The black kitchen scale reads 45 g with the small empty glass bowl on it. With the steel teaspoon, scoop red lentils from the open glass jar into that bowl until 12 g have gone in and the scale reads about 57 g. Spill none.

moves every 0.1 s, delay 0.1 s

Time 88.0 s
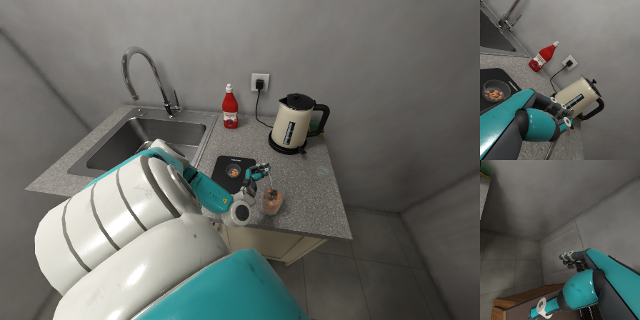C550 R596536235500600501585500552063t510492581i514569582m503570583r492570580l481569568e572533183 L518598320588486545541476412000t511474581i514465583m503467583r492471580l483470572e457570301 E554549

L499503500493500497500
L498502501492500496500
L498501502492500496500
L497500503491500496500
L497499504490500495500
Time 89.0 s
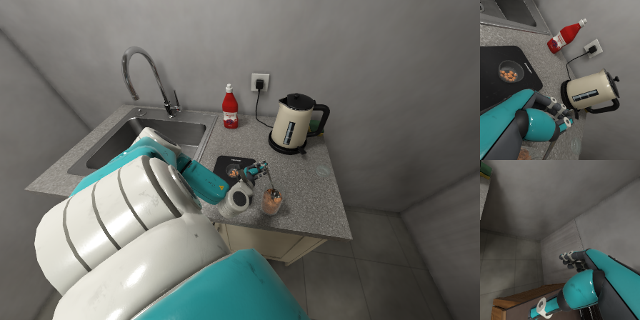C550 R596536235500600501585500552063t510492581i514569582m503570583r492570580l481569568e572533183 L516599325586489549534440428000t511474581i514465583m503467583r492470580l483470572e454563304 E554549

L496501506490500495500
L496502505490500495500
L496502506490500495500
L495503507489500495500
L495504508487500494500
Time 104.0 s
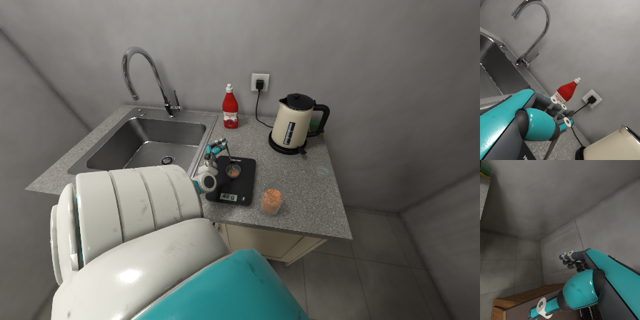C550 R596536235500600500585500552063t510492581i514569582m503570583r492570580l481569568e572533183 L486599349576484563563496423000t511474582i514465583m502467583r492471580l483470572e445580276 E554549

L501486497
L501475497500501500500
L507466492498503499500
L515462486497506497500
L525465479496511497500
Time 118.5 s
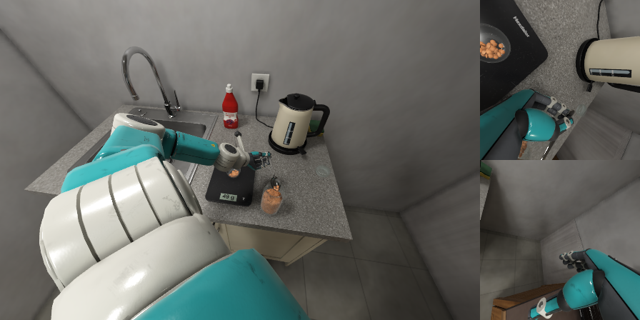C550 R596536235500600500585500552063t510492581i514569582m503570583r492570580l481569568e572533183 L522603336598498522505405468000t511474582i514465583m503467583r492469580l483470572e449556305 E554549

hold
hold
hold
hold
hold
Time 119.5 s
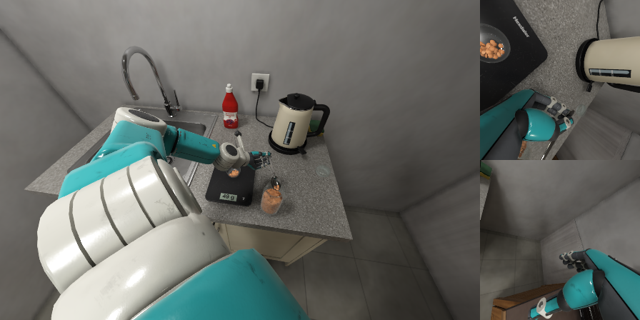C550 R596536235500600500585500552063t510492581i514569582m503570583r492570580l481569568e572533183 L522603336598498522505405468000t511474582i514465583m503467583r492469580l483470572e450554306 E554549

L492501503496498500500
L483503508490495499500
L476505511488492498500
L472506513490491497500
L468506516493490498500
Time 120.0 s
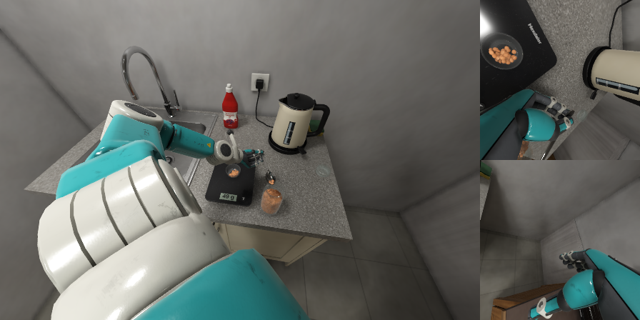C550 R596536235500600500585500552063t510492581i514569582m503570583r492570580l481569568e572533183 L515604341595499530505402481000t511474582i514465583m503467583r492469580l483470572e449551307 E554549

L462505520497488499500
L458506523500486499500
L454509525501485500500
L454512525501485500500
L455515525502485501500
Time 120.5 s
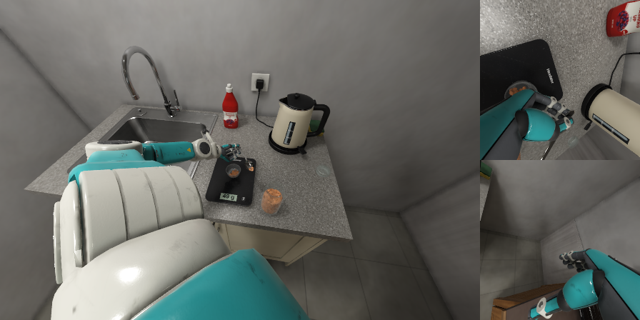C550 R596536235500600500585500552063t510492581i514569582m503570583r492570580l481569568e572533183 L494609354586500552508401487000t511474582i514465583m503467583r492469580l483470572e441562296 E554549

L458518524503485501500
L460519522503486502500
L471517515505490503500
L485511506508494506500
L495502501512498509500
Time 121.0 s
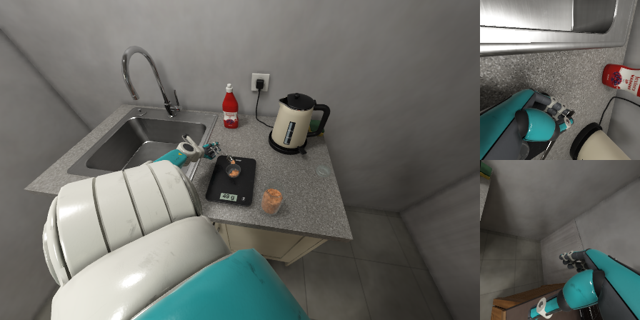C550 R596536235500600500585500552063t510492581i514569582m503570583r492570580l481569568e572533183 L474619366571498570517403480000t511474582i514465583m503467583r492469580l483470572e450576291 E554549

L499494498515499511500
L501489496516499511500t502489495m500504498r500502498
L502487495516500511500
L502487494515500512500
L503487494515500512500
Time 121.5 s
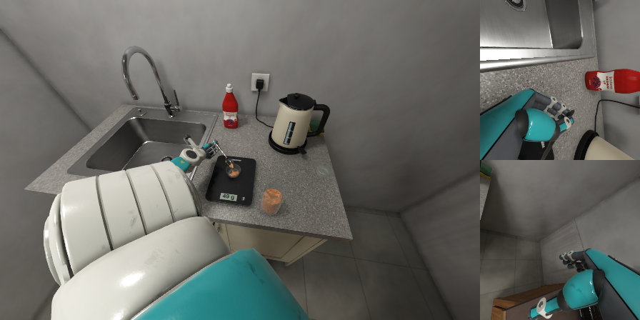C550 R596536235500600500585500552063t510492581i514569582m503570583r492570580l481569568e572533183 L475614365572493569535418455000t511474581i514465583m503467583r492470579l483470572e448578285 E554549

L505486493516500511500e501506488
L505486491516500511500t500490496r501500500e504509486
L505487490516500511500e501506489
L506487490516500511500e497502493
L508487489515500511500e497501494
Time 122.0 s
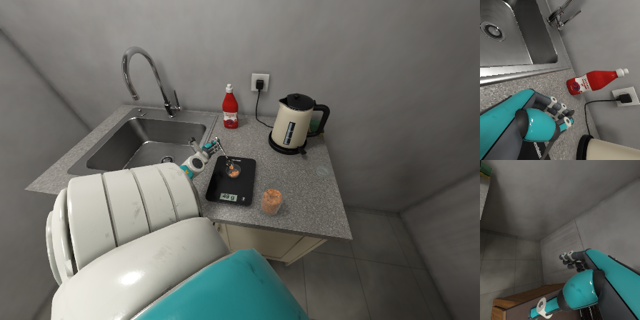C550 R596536235500600500585500552063t510492581i514569582m503570583r492570580l481569568e572533183 L478608361574488566549441435000t511474581i514465583m503467583r492469579l483470572e447580280 E554549

L508488488515500512500e499502492
L508489487516500512500
L509489486516500511500
L509490485515500511500
L509492485515500511500
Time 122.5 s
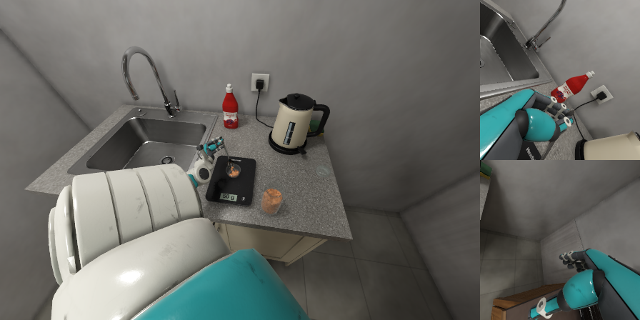C550 R596536235500600500585500552063t510492581i514569582m503570583r492570580l481569568e572533183 L482602354577485563558474423000t511474581i514465583m503467583r493469579l483470572e446581276 E554549

L508494488513500509500
L506496491509500506500
L503493494505500503500
L501488497
L502478496
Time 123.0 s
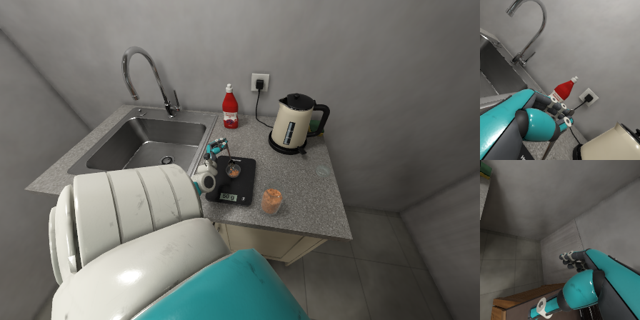C550 R596536235500600500585500552063t510492581i514569582m503570583r492570580l481569568e572533183 L486598350578484560560495420000t511474581i514465583m503467583r493469579l483470572e447583274 E554549

L505465493498501499500
L515460484498504499500e504506478
L526463474500508499500e493496490
L534472469500510499500e481486506
L537480468498511499500e481482518
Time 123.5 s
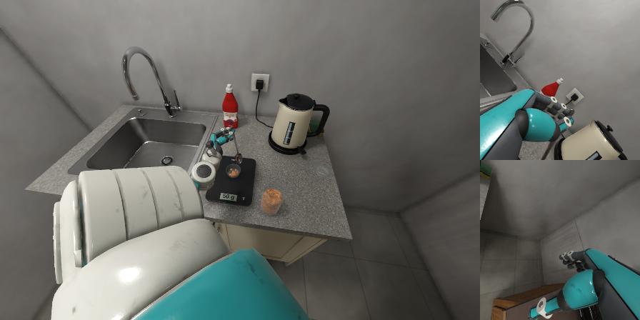C550 R596536235500600501585500552063t510492581i514569582m503570583r492570580l481569568e572533183 L494581342582484554554492416000t511474581i514465583m503467583r493469579l483470572e445583266 E554549

L539486467498511499500e488485524
L539491467498511499500e497490527
L537495470498510499500e504495527
L533497474498509499500e510498525
L523503481499507500500e510500518
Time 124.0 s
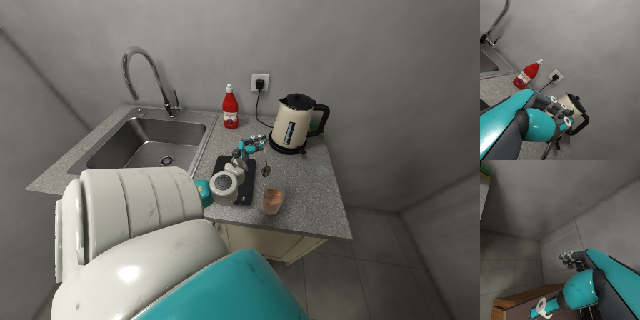C550 R596536235500600500585500552063t510492581i514569582m503570583r492570580l481569568e572533183 L515575324591484538537488408000t511474581i514465583m503467583r493469579l483470572e441577277 E554549

L511511489501504500500e507503507
L503522494503501501500e507508496
L500533495504500501500e509512490
L500535496
L500528498501501501500
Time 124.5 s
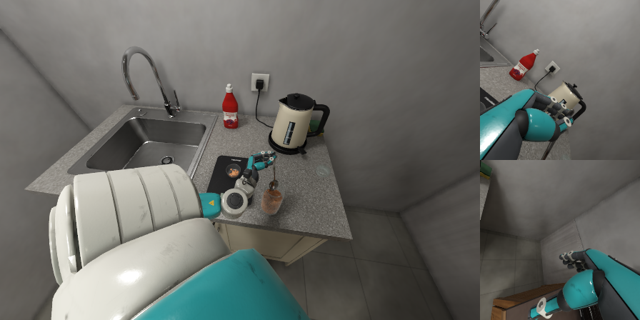C550 R596536235500600501585500552063t510492581i514569582m503570583r492570580l481569568e572533183 L520587319593484534533491406000t511474581i514465583m503467583r493469579l483470572e445579279 E554549

L499521500498501500500
L499517501495500499500
L499513501493500498500
L498510500492500497500
L498508500491500497500
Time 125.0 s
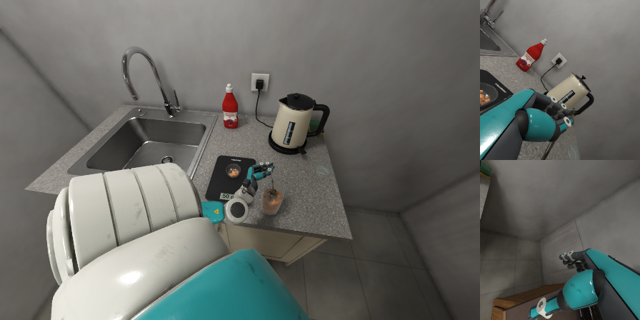C550 R596536235500600501585500552063t510492581i514569582m503570583r492570580l481569568e572533183 L520597319593485534531484406000t511474581i514465583m503467583r493469579l483470572e448582277 E554549

L498507501490500497500
L498506502490500496500
L498505502490500496500
L498504502490500497500
L498503502490500497500
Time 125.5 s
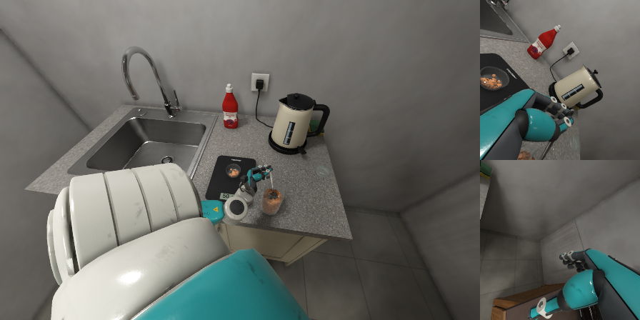C550 R596536235500600501585500552063t510492581i514569582m503570583r492570580l481569568e572533183 L520600320592485537530465411000t511474581i514465583m503467583r493469579l483470572e448582277 E554549

L498502503490500497500
L498501505489500496500
L497500507488500496500
L496500508488500496500
L495500508487500496500
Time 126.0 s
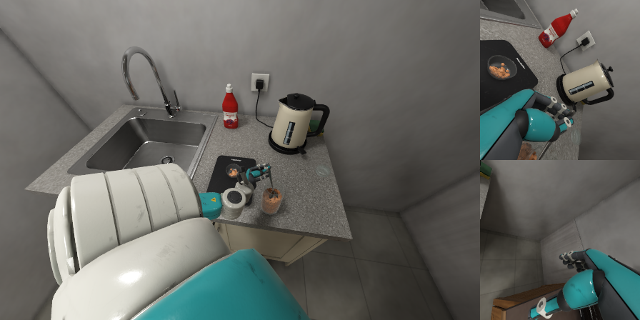C550 R596536235500600501585500552063t510492581i514569582m503570583r492570580l481569568e572533183 L519601324591488540527444422000t511474581i514466582m503467583r493469579l483470572e446580280 E554549

L495500508487500495500
L496500508487500495500
L496500509487500495500
L496501509486500495500
L496503509485500495500
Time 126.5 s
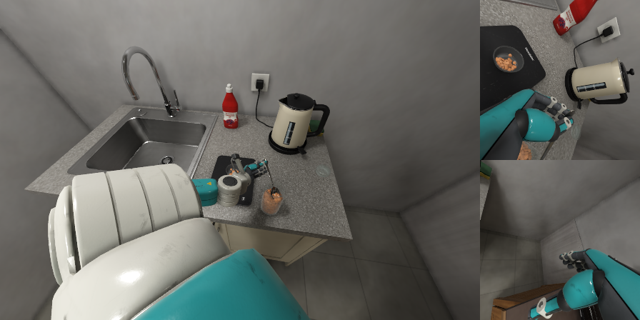C550 R596536235500600501585500552063t510492581i514569582m503570583r492570580l481569568e572533183 L517602328590490542522426436000t511474581i514466582m503467583r493469579l483470572e444576285 E554549

L496504509485500495500
L496504509484500495500
L496504508484500495500i499505498m500505497r499500500
L496503506483500495500
L497500504484500495500
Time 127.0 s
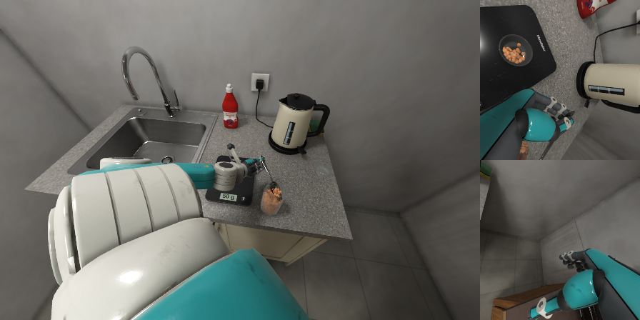C550 R596536235500600501585500552063t510492581i514569582m503570583r492570580l481569568e572533183 L516604334590496544513408464000t511474581i514465582m504467583r492468579l483470572e443567294 E554549

L498496502486500495500
L499495500490500496500
L499497499
L499499499499500500500
hold
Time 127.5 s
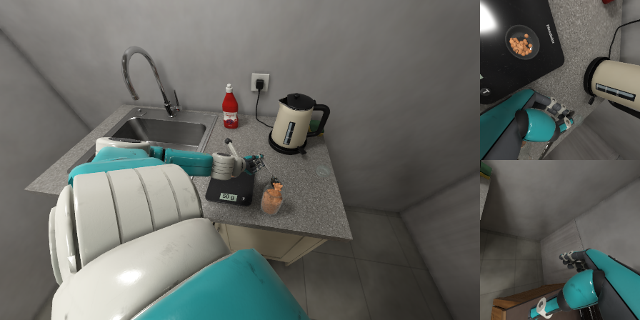C550 R596536235500600500585500552063t510492581i514569582m503570583r492570580l481569568e572533183 L515603335589498545509403479000t511474581i514465582m504467583r491468580l483470572e443562297 E554549

hold
hold
hold
L499500499499500499500
L498505500493500497500
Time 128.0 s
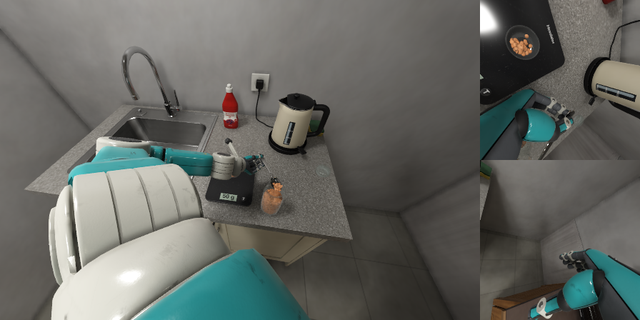C550 R596536235500600500585500552063t510492581i514569582m503570583r492570580l481569568e572533183 L515604335589498545509403479000t511474581i514465582m504467583r491468580l483470572e443562298 E554549

L497510501486500495500
L495510503485500494500
L493508504487500495500
L489504505492499497500
L486500507497497498500
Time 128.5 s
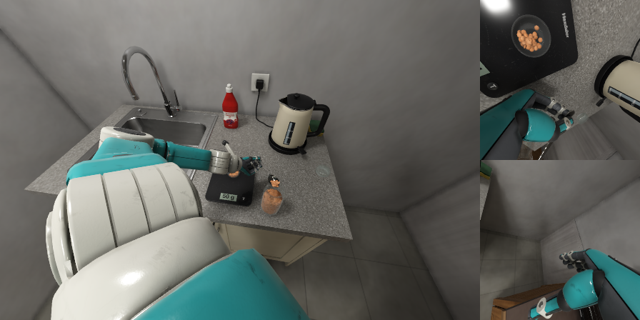C550 R596536235500600500585500552063t510492581i514569582m503570583r492570580l481569568e572533183 L513608337589501545501400501000t511474581i514465582m504467583r491468580l483470572e445559300 E554549

L482499508499496499500
L477499509500494500500
L474499511500493500500
L471500514500492500500
L466505520501491500500
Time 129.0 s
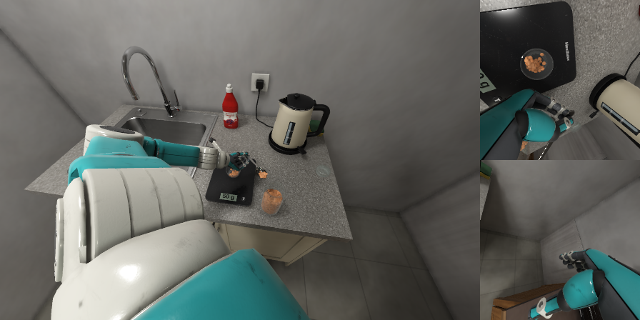C550 R596536235500600500585500552063t510492581i514569582m503570583r492570580l481569568e572533183 L502609343584501554500400503000t511474581i514465582m504467583r491468580l483470572e441557299 E554549

L460510525501491500500r501502499
L458513527502490501500
L458515528503490502500
L460517527504490503500
L464517523505491504500
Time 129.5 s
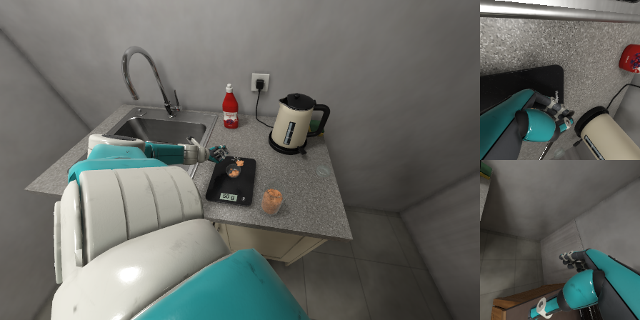C550 R596536235500600500585500552063t510492581i514569582m503570583r492570580l481569568e572533183 L481615358574500568501400499000t511474581i514465582m504467583r492469579l483470572e442560297 E554549

L475513515507494506500
L487508508509497508500
L495500502512499510500
L499493498514500512500
L500489496514499513500
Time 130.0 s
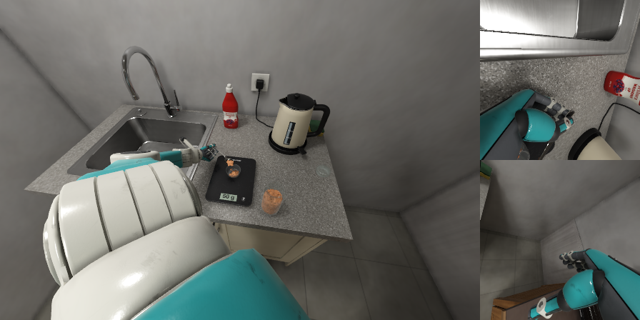C550 R596536235500600500585500552063t510492581i514569582m503570583r492570580l481569568e572533183 L472620365569498572515403482000t511474581i513465582m504467583r492469579l483470572e447569296 E554549

L501487496515499512500
L503486495515500512500
L504485494515500513500
L504485493515500513500
L504485492515500512500
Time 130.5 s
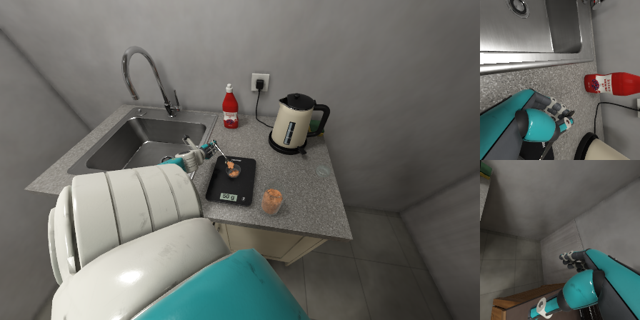C550 R596536235500600500585500552063t510492581i514569582m503570583r492570580l481569568e572533183 L474613363570494571537418457000t511474581i513465582m504467583r492469579l483470572e444574286 E554549

L505485491515500512500
L507485490515500512500e506512484
L508486490515500512500e507510485
L508487489515500513500e509511485
L509488488515500513500e512513484
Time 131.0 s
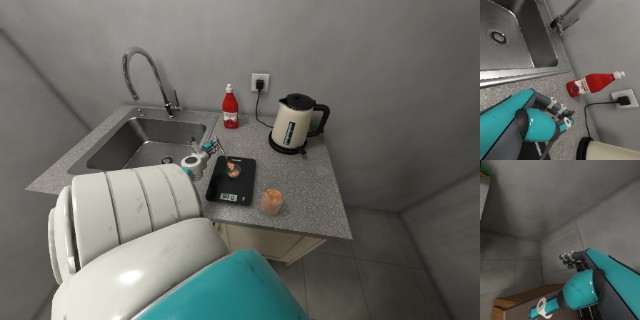C550 R596536235500600500585500552063t510492581i514569582m503570583r492570580l481569568e572533183 L477605359571490569553443437000t511474581i513465582m504467583r492469579l483470572e446581277 E554549

L509489487515500512500t502490496i500506497r499500500e517515482
L510490486514500512500e518514483
L511492486514500513500e510507488
L511492486515500513500
L510493487514500512500
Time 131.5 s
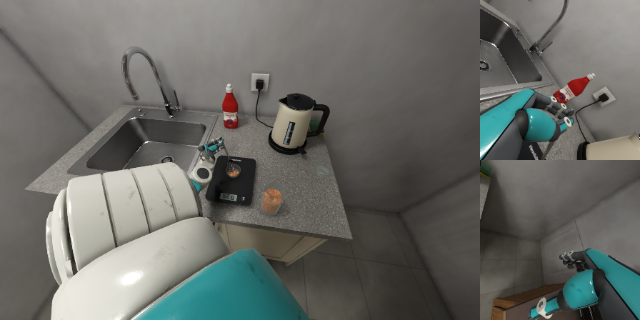C550 R596536235500600501585500552063t510492581i514569582m503570583r492570580l481569568e572533183 L483600351574488566563479426000t511474581i514465582m504467583r491469579l483470572e452587267 E554549

L506495492509500507500
hold
L499500499t500490496i499506498r501500500
hold
hold
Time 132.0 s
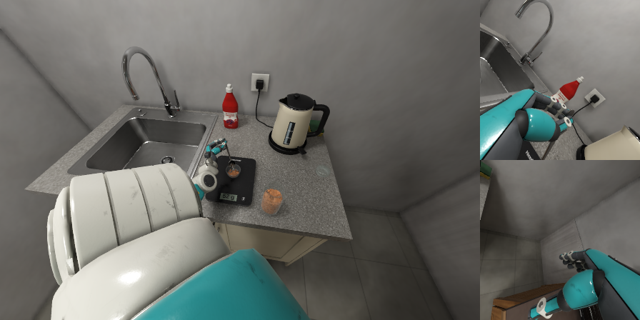C550 R596536235500600501585500552063t510492581i514569582m503570583r492570580l481569568e572533183 L485599349575487565564489424000t511474581i514465583m504467583r492469579l483470572e451587267 E554549

L500489499499500500500
L500479499498500499500
L500475497e513507488
L505472494501503499500e487494499
L514470488500509499500e462479512
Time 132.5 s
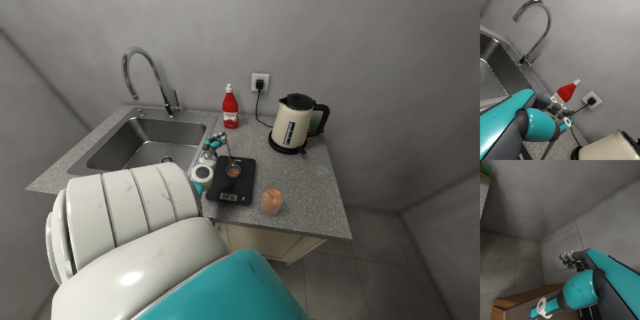C550 R596536235500600501585500552063t510492581i514569582m503570583r492570580l481569568e572533183 L486590349575487565564487424000t511474581i514465583m504467583r492468579l483470572e455589263 E554549

L522473482498515499500e457471518
L527479479498518499500e467472520
L530483478499518499500e477476521
L531486478499519500500e484478523
L532488478499519500500e490480524
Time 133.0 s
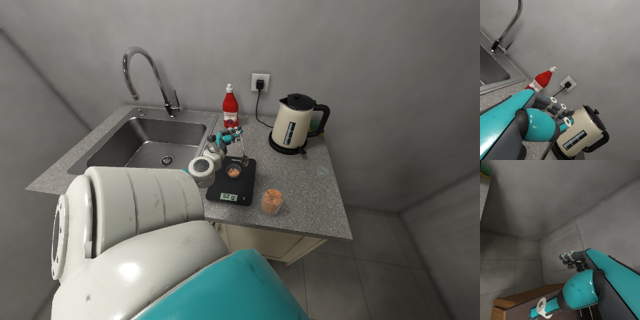C550 R597536235500600501585500552063t510492581i514569582m503570583r492570580l481569568e572533183 L500578338590487542540484410000t511474581i514465583m504467583r492468579l483470572e438576271 E554549

L532491478499519499500e496483525
L532494478499519499500e501487525
L532497479498519500500e505489527
L531497480498518500500e509493524
L526498483499515500500e510497519
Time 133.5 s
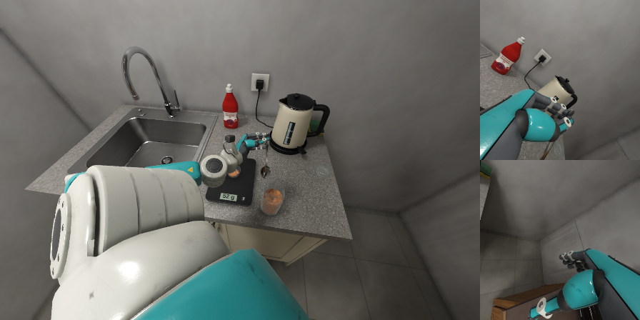C550 R596536235500600500585500552063t510492581i514569582m503570583r492570580l481569568e572533183 L518575325599488508506481402000t511474581i514465583m504467583r492468579l483470572e436568284 E554549

L518505487500510500500e510507506
L508519491503505500500e511524486
L501529494504502499500e514536468
L499534496503500500500i500507497e514529474
L499532497
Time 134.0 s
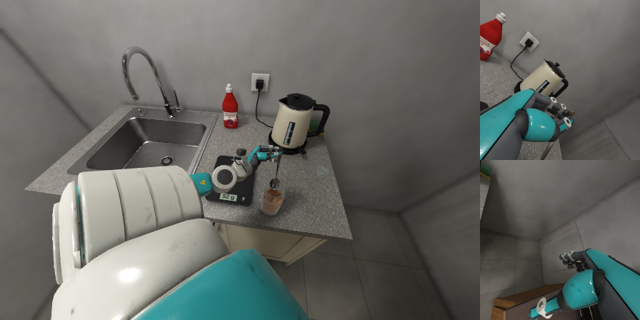C550 R596536235500600500585500552063t510492581i514569582m503570583r492570580l481569568e572533183 L524584320599487495493484402000t511474581i514465583m504467583r492468579l483470572e442576281 E554549

L499525499
L499519501500501500500
L499515501498501500500
L498512500496500500500
L498508500494499501500
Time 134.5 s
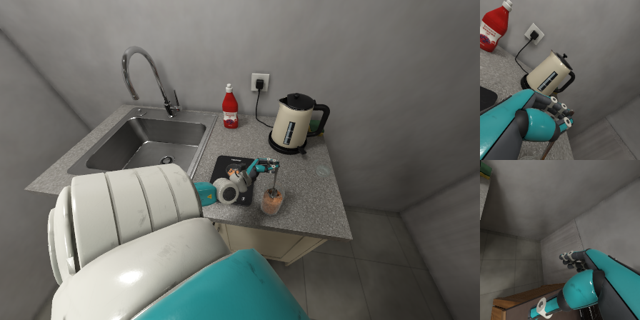C550 R596536235500600500585500552063t510492581i514569582m503570583r492570580l481569568e572533183 L524596320599487495493483402000t511474581i515465582m504467583r492468579l483470572e445578283 E554549

L499506500492500501500
L500506501490500500500
L500506502489500500500
L499505502489500501500
L499504502490500501500
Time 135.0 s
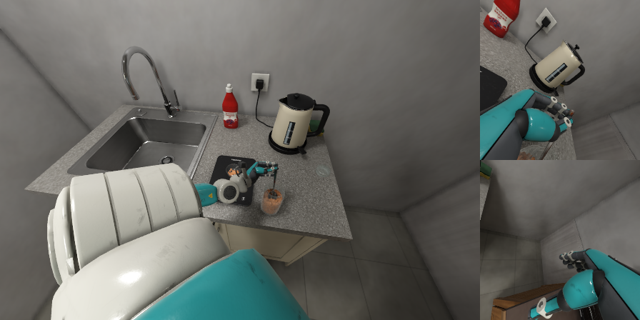C550 R596536235500600501585500552063t510492581i514569582m503570583r492570580l481569568e572533183 L524599321599488497493466406000t511474581i515466582m504467583r492468579l483470572e446579282 E554549

L499503502490500500500i499505498r500501499e502500501
L499502504490500500500
L499501506489500501500
L500500507487500501500
L499500509487500501500
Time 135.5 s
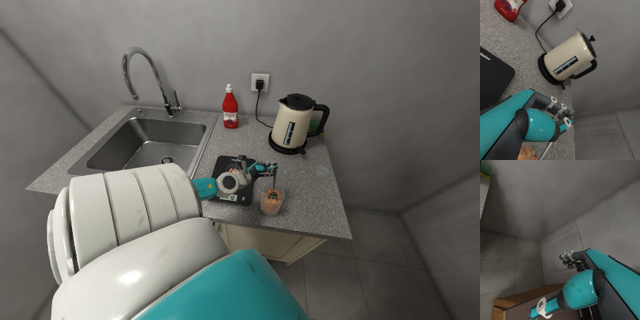C550 R596536235500600501585500552063t510492581i514569582m503570583r492570580l481569568e572533183 L525601324599489500494448415000t511474581i514465582m504467583r492468579l483470572e446578284 E554549

L499500509487500501500
L499500509487500501500i499506497r500499501
L499501508486500501500r501500500
L499501508486500501500
L500501509485500501500
